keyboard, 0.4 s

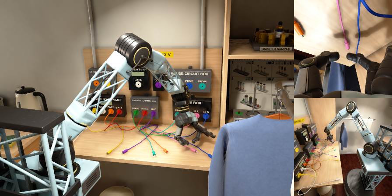R 194 783 1361, 16 95 -27, 94 -7 34, 19, tips 0 -22 158, 30 125 157, 0 20 160, -30 125 157. Base. Camera 836, -2 35 94, 100 5 0

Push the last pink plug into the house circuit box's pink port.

> f6 w6 i2 q1 j1 x1
